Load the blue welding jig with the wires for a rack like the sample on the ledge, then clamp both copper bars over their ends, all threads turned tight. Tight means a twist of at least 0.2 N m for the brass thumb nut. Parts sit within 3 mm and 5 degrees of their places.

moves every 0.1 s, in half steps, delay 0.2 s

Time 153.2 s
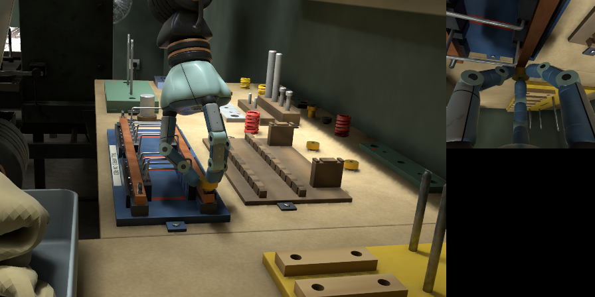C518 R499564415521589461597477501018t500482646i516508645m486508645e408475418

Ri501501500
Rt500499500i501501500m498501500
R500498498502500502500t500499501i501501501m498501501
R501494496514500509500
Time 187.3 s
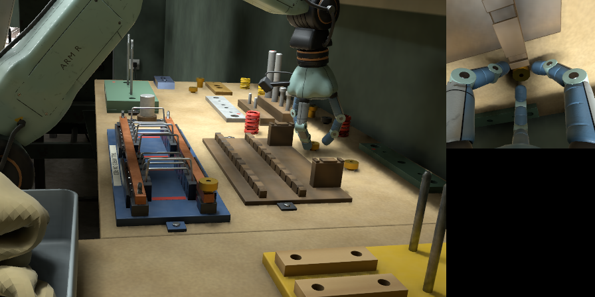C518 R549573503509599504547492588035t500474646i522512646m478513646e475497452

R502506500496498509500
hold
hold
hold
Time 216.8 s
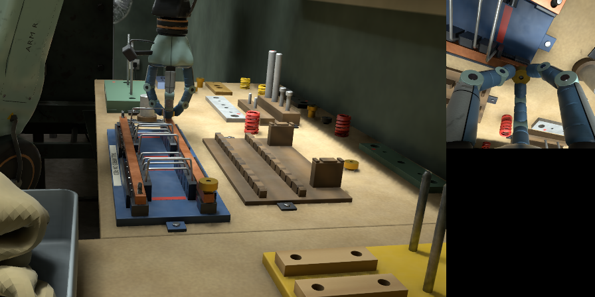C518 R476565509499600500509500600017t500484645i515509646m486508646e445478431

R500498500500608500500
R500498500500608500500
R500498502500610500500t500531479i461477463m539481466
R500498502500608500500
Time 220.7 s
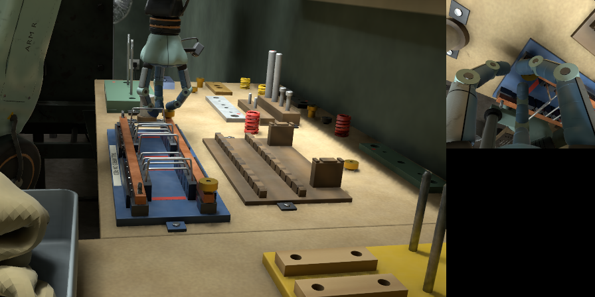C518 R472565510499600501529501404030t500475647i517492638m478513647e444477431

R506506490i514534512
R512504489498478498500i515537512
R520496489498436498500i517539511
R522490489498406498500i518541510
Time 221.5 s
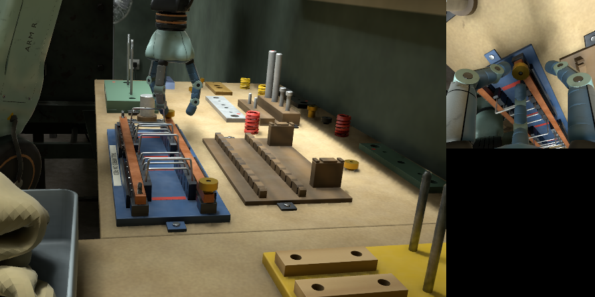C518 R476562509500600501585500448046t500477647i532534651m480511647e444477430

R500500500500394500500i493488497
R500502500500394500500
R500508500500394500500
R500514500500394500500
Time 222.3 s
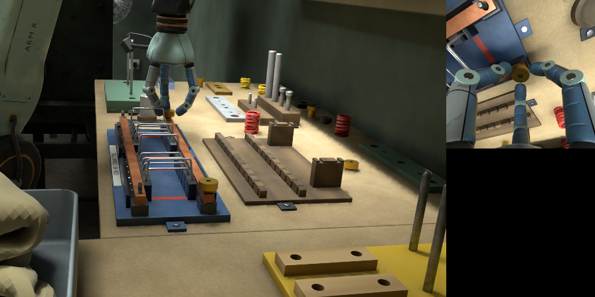C518 R476564509499600501550500587030t500477647i520512647m480511647e445478431

R500500500
hold
Rt500506500i495497500m504498500
hold
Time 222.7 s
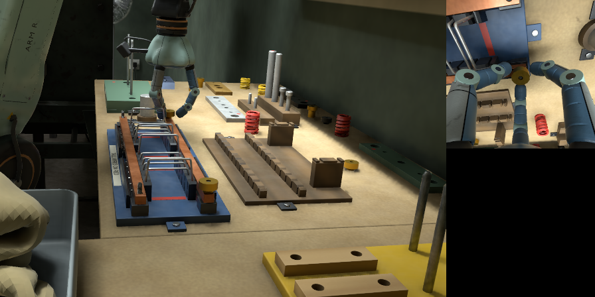C518 R476565509499600500540500592030t500477647i520511647m480511647e445478431

Rt500506500i495497500m504498500
Rt500500499i495497499m504498500
Rt500507497i492495496m507496497
Rt500521489i476486484m523487485
Rt500532480i464480470m535480471
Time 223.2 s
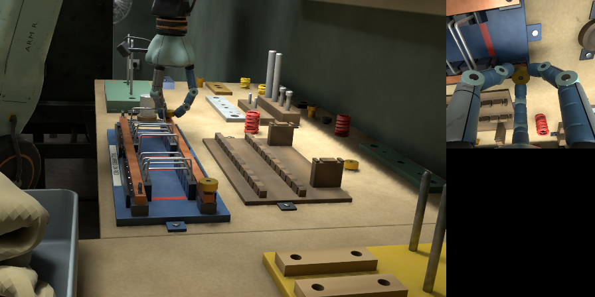C518 R476565509499600501540500592021t500481647i516509647m484509647e445478431

Rt500535475i461478463m538478464
R500498500500508500500t500534476i462478464m538478465
R502498500500524500500t500533477
R502498502500538500500i462479465
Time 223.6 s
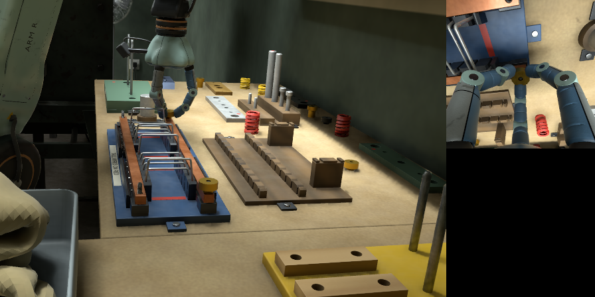C518 R476565509499600500542500591017t500484646i514507646m484509646e445478431

R502496502500542498500t500532478i461481465
R502496502500542498500
R500498502500542500500i459484465m535474466
R500496502502542500500
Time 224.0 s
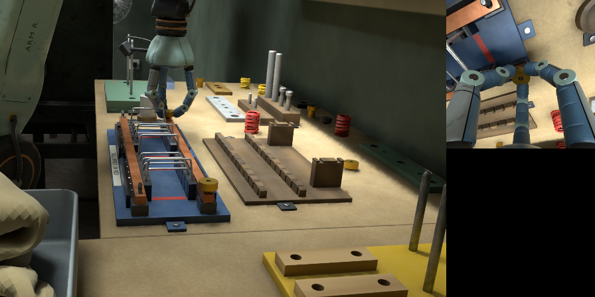C518 R476565509500600500567500574017t500484646i516503646m488512645e445478431

R502496502502542500500i458488465m532471466
R502496502500542500500i457491466m530469466
R500496502500544500500
R501496504502536500500i456495467m528465466
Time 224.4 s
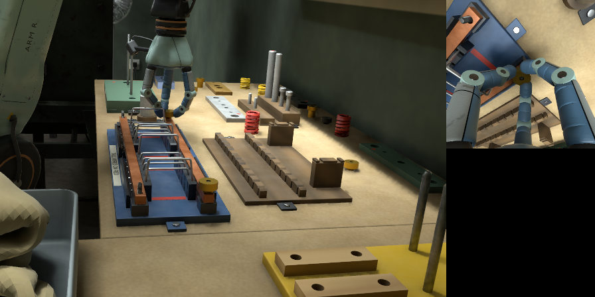C518 R476565508500600500587500550017t500485645i517498645m491515645e445478431

Rt501531479i456496467m528464465
Rt501531478i456497467m527463464
Rt501531478i456498467m526463465
R502496502t501531478i455499467m526462465
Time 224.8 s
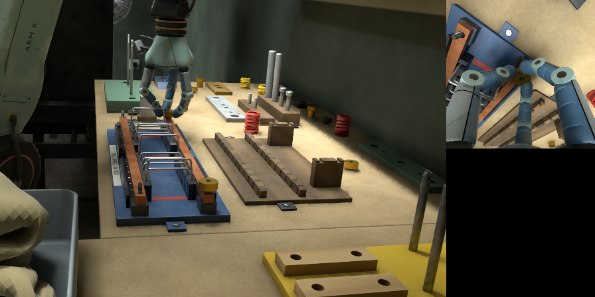C518 R476565509500600500593500536017t500485645i516498645m491515645e445478431

R500500500500500500500t501531479i455500468m526461465
Rt502531478i455501467
Rt502531479i454501467m525460464
Rt502531479i454502468m525459464
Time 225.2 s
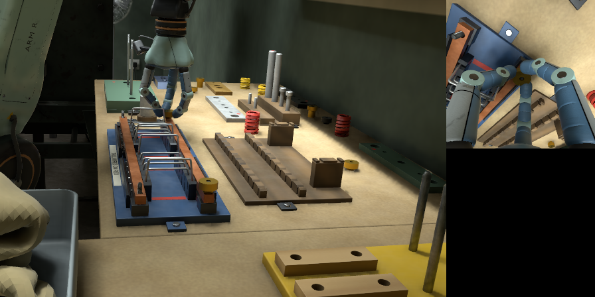C518 R476565509500600500593500537017t500485645i516499645m491515645e445478431

Rt501522488i463498477m523469474
Rt500505498i492499497m505493497
Rt500499500i501501500m499501500
Rt500497500i503502500m497501500
Rt500497500m497501500
hold
Rt500499499
Rt500500499i500501500
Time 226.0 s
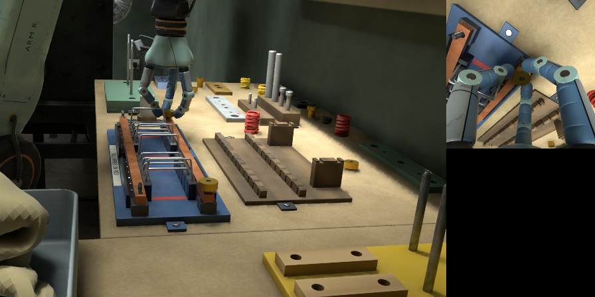C518 R476565509500600500593500536024t500481646i520500645m487517645e445478431

R500498500500498500500
R502490502500494500500
R502482502500490500500
R502482500500488500500
R500488500500486500500i501503500m499499500
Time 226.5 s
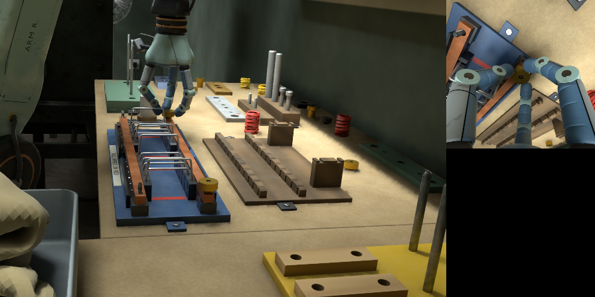C518 R476563509500600500592500540025t500481645i520501645m487517645e444477431

R500500500500486500500t500499501i501506501m496496501
R500510500500486500500t500498501i500508501m495495501
R500516500500486500500t500498501
R500514500500488500500t500498501i500504501m497498501
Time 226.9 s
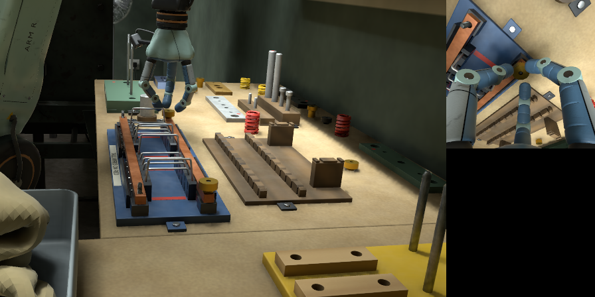C518 R476563509500600500587500550026t500480646i520506646m484514646e444477431

R500508500500492500500i500503501
hold
hold
Rt500502500i497499500m502498500
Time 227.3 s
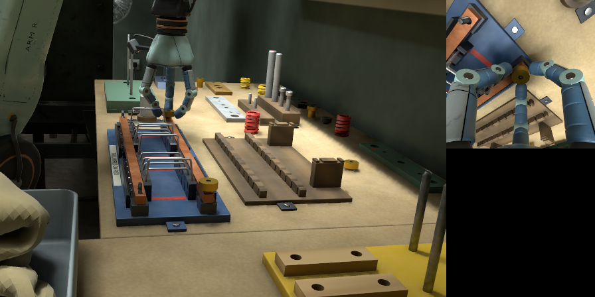C518 R476565509500600500583500555028t500478647i520511647m481512647e445478431

Rt500505500i495498500m504496500
Rt500505500i495497500m505497500
Rt500505500i495497500m502498500
Rt500508496i489493494m512493494
Rt500521488i474485481m527484481
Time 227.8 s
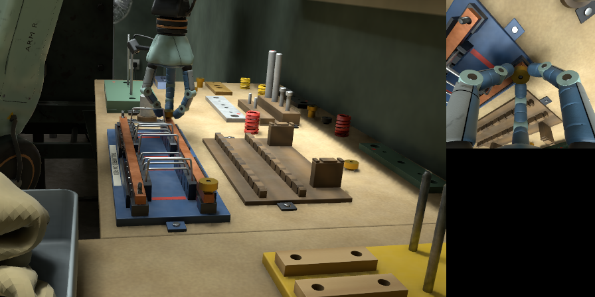C518 R476565509500600500584500555021t500482647i516509648m483510648e445478431

Rt500525485i470482476m531481476
R500500500500510500500t500524486i471483478
R500498500500526500500m529482478
R500498500500534500500t500524485i471483477m529481477
R500498500500534500500t500527483i467482473m531478473
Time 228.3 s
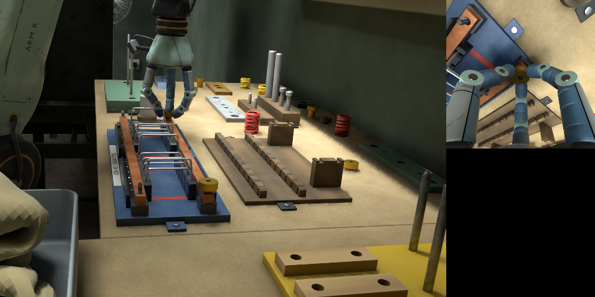C518 R476565509500600500587500550018t500483646i515508646m486510646e445478431

R500498500500536500500t500530480i463481468m533475469
R500498502500536500500t500532477i460481464m533472466
R498498502500526498500m531471467
R499498504t500532478i458484465m527470469
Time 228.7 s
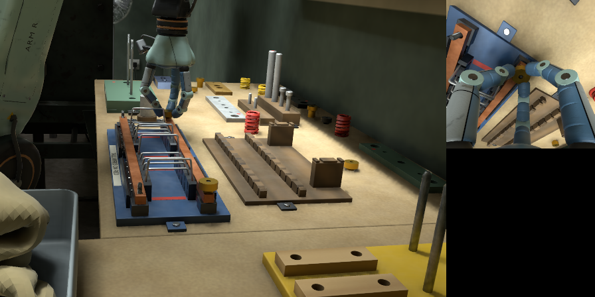C518 R476565508499600500597501526018t500483646i517505646m491513645e445478431

Ri457485465m526468469
hold
R499498504502502500500
R499498504502508500500t501532478i457485464m526467468
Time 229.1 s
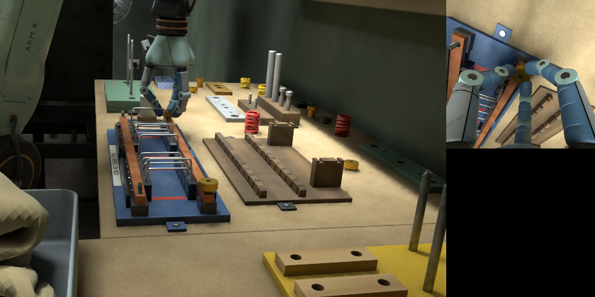C518 R476565508500600500598500519018t500483646i517505646m492513645e445478431

R499498504500518500500
R499498504500526500500t501532478i457486464m525466468
R499498504502526500500
R499498504502526500500t501532478i457487464m525465468
